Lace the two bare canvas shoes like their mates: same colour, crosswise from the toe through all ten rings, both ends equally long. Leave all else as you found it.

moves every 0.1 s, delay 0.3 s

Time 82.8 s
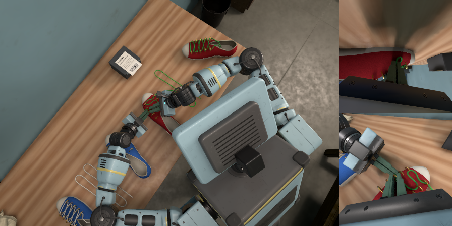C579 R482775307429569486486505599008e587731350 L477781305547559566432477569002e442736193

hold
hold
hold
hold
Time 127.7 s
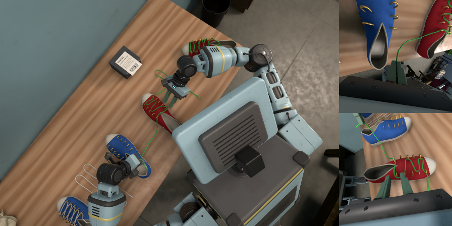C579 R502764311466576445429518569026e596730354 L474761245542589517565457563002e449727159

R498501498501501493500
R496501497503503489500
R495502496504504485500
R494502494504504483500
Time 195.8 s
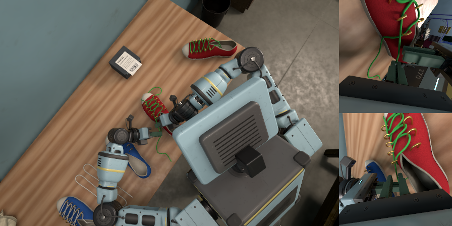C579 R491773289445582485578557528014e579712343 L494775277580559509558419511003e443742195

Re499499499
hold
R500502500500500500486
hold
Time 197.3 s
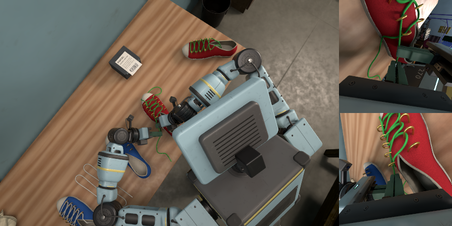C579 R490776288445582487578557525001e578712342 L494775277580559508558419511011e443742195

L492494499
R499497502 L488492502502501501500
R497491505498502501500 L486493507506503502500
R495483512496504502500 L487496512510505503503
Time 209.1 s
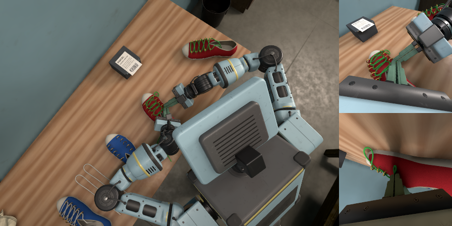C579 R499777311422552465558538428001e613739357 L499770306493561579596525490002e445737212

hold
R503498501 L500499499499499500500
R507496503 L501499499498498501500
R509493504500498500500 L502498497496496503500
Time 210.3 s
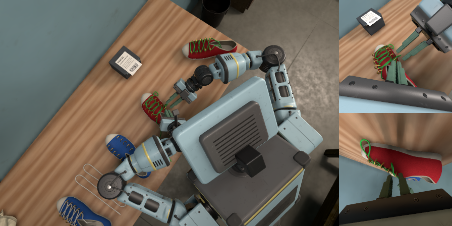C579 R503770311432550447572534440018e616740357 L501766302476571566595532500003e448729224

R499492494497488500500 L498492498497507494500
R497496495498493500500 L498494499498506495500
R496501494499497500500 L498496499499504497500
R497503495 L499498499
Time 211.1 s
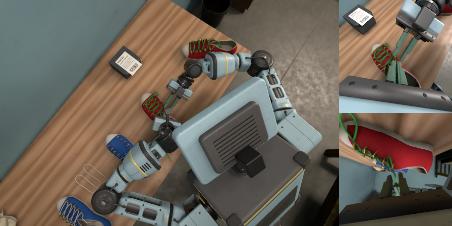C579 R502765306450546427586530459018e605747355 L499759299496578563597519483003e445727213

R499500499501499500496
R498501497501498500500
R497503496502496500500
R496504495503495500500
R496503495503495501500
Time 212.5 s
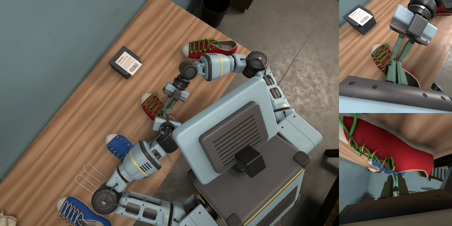C579 R499767303456549425589533469012e599747353 L499759299496578563597519483003e445726213

hold
L500500500500500499510
L500500500500500499507
L500500500500500500500
hold
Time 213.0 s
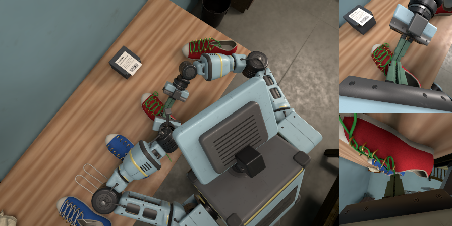C579 R499767303456549425589533469001e599747353 L499759299496578562597519483003e445726213

hold
hold
L500497498
L500492494e499491494
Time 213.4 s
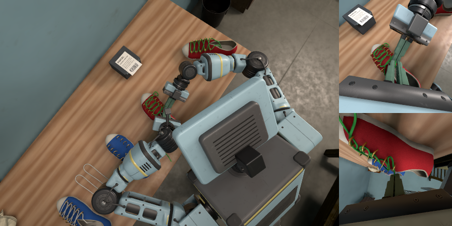C579 R499767303456549425589533469001e599747353 L499759299496578562597519483007e445727213

R500500500501499500500 L498491491500502499500e498493488
R501500501503497501500 L495495491499506496500
R502501502506494502500 L492502494498510493503
R503501503509490503500 L489507497498513492500
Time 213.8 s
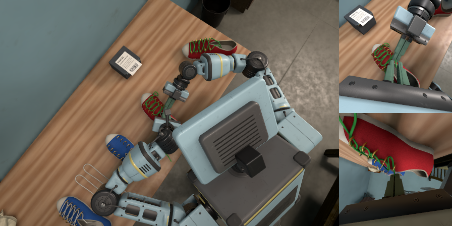C579 R499767303456550425589533469001e599746353 L499757298496578563597519482009e445725212

R504502504511488504500 L487510499498514491500
R505502504512488505500 L486511499498514491500
R505502503512489504500e492489499 L487512499498514491500
R504502503510490503500e494489499 L488512499498514491500
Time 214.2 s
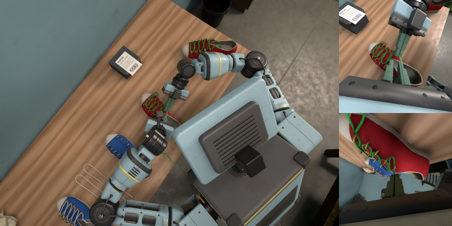C579 R500767304462556426591539484001e597745353 L495758295515579559594508466012e443728202

R502501503507492503500e495492499 L487511499498514491500
R502501502505495502500 L487511499499514491500
L488511499499513492500
R500500500501499500500 L490509499499511493500
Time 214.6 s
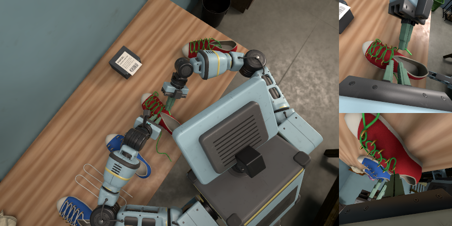C579 R502768306471565430589545505001e594741352 L490763295538577551584493447012e442734196

R500500500 L496509501499508495500
L503510504
L507510505
L507508505
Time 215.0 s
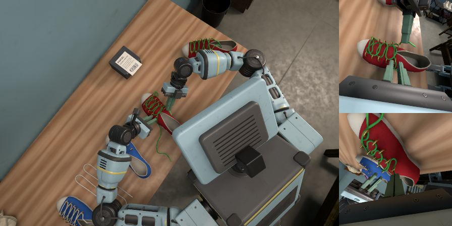C579 R503768306472568432588546510001e593740352 L485767295556572541572482433012e443740196

L504506503
L502503501
hold
hold
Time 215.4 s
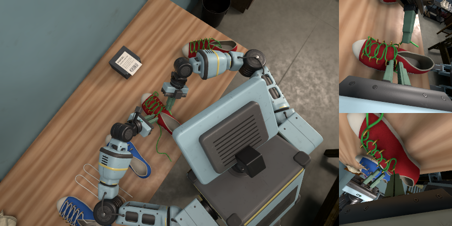C579 R503768306472568432588546510001e593740352 L488771297557572539571482431012e443742199

L500500500500500500488
hold
hold
hold
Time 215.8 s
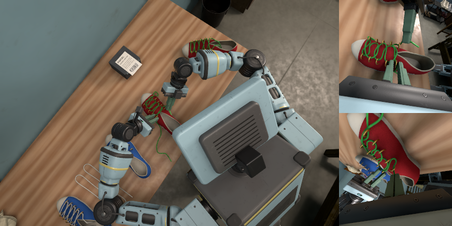C579 R503768306472568432588546510001e593740352 L488772297557572540571482432012e443743199

R504499502501499500500
R511497504502497501500
R519495507504495502500
R526494510506494503500
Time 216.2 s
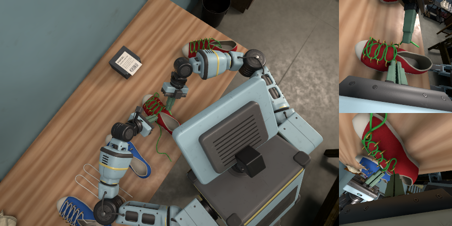C579 R503768306472568432588546510001e593740352 L488772297557572539571481432003e443743199

R530493512507493503500
R530493513507493502500
R531493513507492502500
R533494513508492503500e526491505
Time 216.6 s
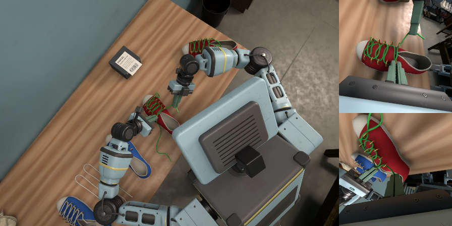C579 R510766309475571434586548518001e599738354 L488772297557572539571481432003e443743199

R535494513508492503500e528489504
R537494513508492502500e530491503
R537494513508492502500e531493502
R537494514508491503500e531494500
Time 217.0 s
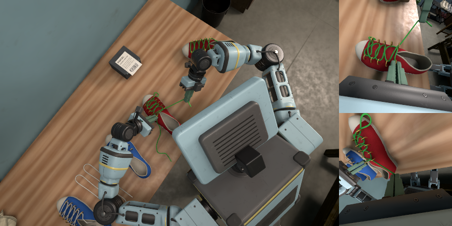C579 R526763316479578441580548535001e611735357 L488772297557572539570481432003e443743199

R537494514508491503500
R537494514507492502500
R536495513507492502500
R533494512507492503500
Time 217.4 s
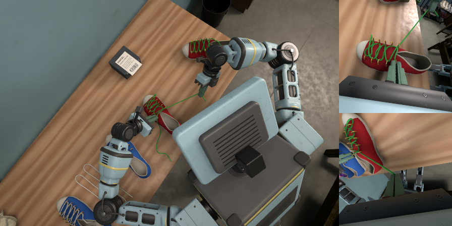C579 R543760322483584448572547551001e625732358 L488772297557572539570481432003e443743199

R527496510506494502500
R519497507504496500500
R510499504502498500500
R504499502501499500500
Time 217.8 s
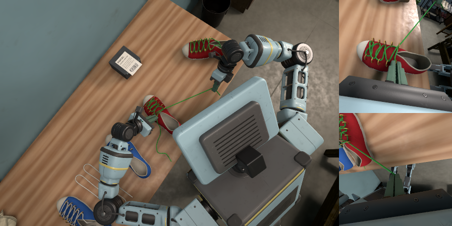C579 R557758326485588454564544563001e638730356 L488772297557572539570481432003e443742199

hold
hold
R500500500
R499501499
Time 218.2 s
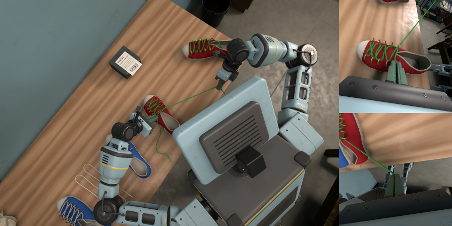C579 R562758328486589457561542567001e643730355 L488772297558572539570481431003e443742199

R496503495500501501500
R490507489501502502500
R483515481502504504500e494502502
R477523475503505506500 L499499500500500501510e499498500
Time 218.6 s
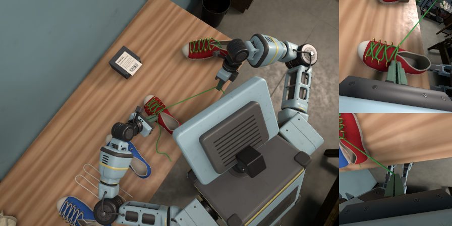C579 R562758328485589458561542567001e643730355 L488772297558572539570481432003e443742199

R479532476503505507500 L499499500500500501509
R484540481502504506500 L499498500
R490542487501503505500 L496495497
R493538491501502504500 L491488494500499500518
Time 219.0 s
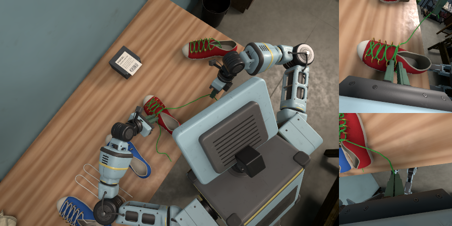C579 R554766319477590462562544565001e640731356 L488772297557572539571481432013e443742199

R494531492 L489487495496494499500
R494525492 L491489498492489498500
R495517495 L493491500490486497500
R496511497500501500515 L494492502490484497500
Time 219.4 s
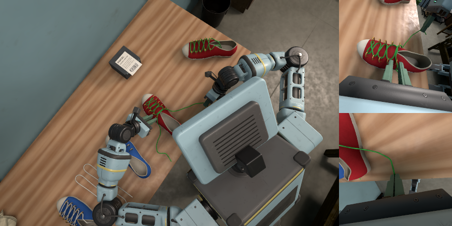C579 R549783314470588465561547564001e639739356 L485768295556572540572481433022e443741198

R498505498 L495493502490484497500
L495494502490485497500e500488504
L495494502490485498500e500487505
R500500500 L495494503490484498500e500488505
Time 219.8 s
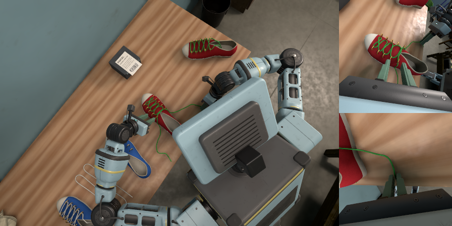C579 R547790311469588465562547563015e637743356 L482764295550576541584469455030e443737197

L495494502490484497500
L495493502490485497500
L495494502489485497500
L495494503490485497500
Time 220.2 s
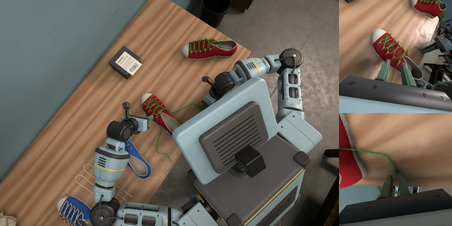C579 R547790311469588465562547563016e636744356 L480762296544580540590462478030e443732199

L495493503490484498500
L495493502490484498500
L495494502490485497500
L495494502490485497500
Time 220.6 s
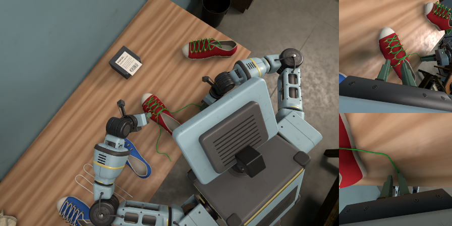C579 R547790311469588465562547563016e636744356 L477759297538585536589456509030e443728202

L495494502490485497500e502487509
L495493502490485498500
L496494502491487498500
L497496501493489498500
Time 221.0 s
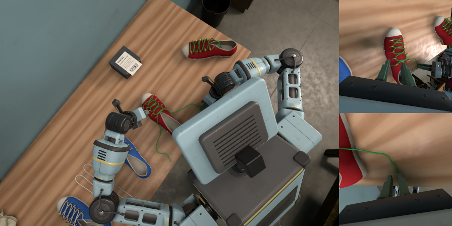C579 R547790311469588465562547563016e636744356 L475756298533589531582456537030e444724206

L497497501495492499500
L498498501497496499500
hold
L500500500
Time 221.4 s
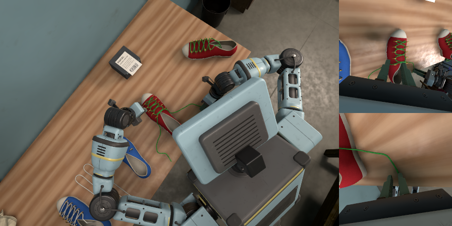C579 R547790311469588465562547563016e636744356 L473754299531592526572460557030e445719209

L500500500500500500500
L500500500
R500499500
R500493500 L502500500499500501500
R500484500 L505500501499501502500
R500472500e498484502 L509500503499502503500
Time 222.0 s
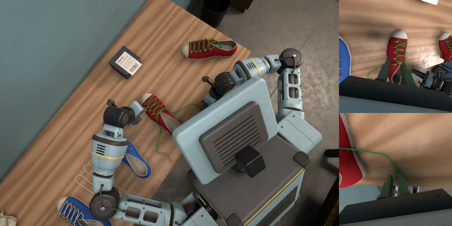C579 R547790311469588465562547563016e636744356 L473753299531592525570461560030e445719210

R500461501e496479502 L513500504498502503500
R499454503e496478502 L518499504496503504500
R497454506500501500500 L522499505495504506500
R492462518501504499500 L524499506495504507500
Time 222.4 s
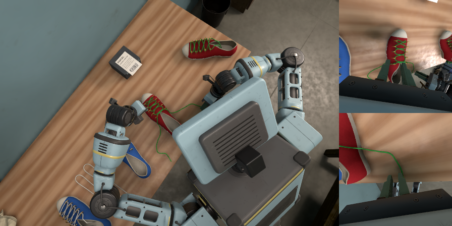C579 R547783311469588465562547563016e636740356 L475753300528593523572463559030e446718212

R487472531502506498514 L524499507496504507500
R484482540502508497500 L522499507496504506500e512488522
R483488543502508497500 L520500505496504505500e511489518
R483491544503508498500 L517499504497503504500
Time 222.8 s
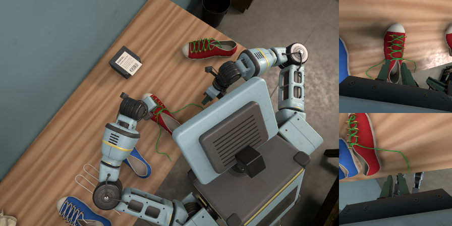C579 R546764316469589467564546562016e634731357 L484753302521596515577474557030e449714221

R483492542503508498500 L514499504497503504500
R485494536502508498500 L511500503497502503500
R488495529502506498500e489492500 L509500503498501502500
R492496520502504499500 L506500502499501501500
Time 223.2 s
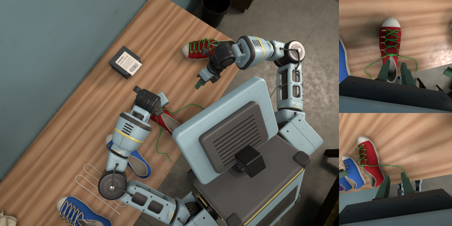C579 R539758332469591473572541556030e628728357 L492753304515598510582483554030e454710229

R496498511 L503500501500501501500
R498499505501501500500 L502500500
hold
R500500500
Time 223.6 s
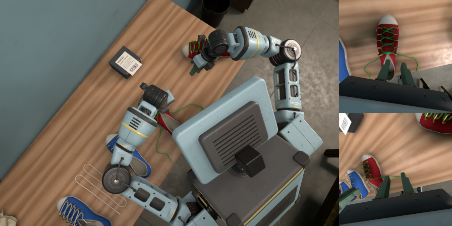C579 R533755347469593479579538549030e623725357 L497753305510599505584488553030e457708234

hold
hold
B500502501
B499506503
B499511505
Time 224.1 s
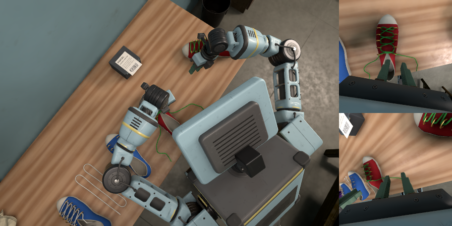C579 R532754348469593480579537549030e623725357 L497753305510599506585489552030e457708234

B499515507
B498518509
B497522510
B497526512
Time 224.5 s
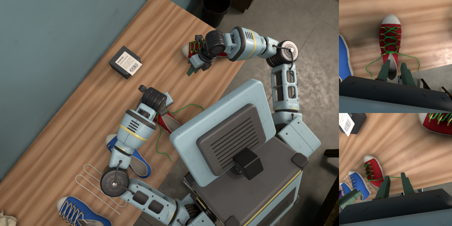C579 R529755346469593479578537550030e620725356 L494753302510599506584489553030e455708231

B497529513
B497531514
B496533515
B496534517
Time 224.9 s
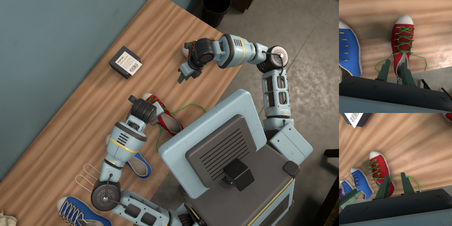C579 R518755336470593478577537552030e609725350 L484753291510599506582489556030e448708220

B496536517
B495537517
B495537517
B496536518
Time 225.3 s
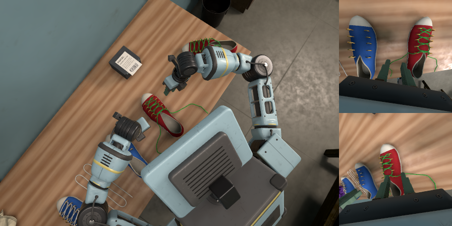C579 R502754321471593477574537556030e593725340 L471753275509599507579489560030e438708203

B496536517
B496535516
B496533515
B496530515
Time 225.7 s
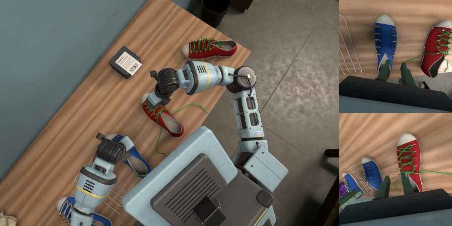C579 R485754304472593475571537560030e575725328 L457753257509599507576489564030e428708182

B497528514
B497525512
B498522510
B498518508
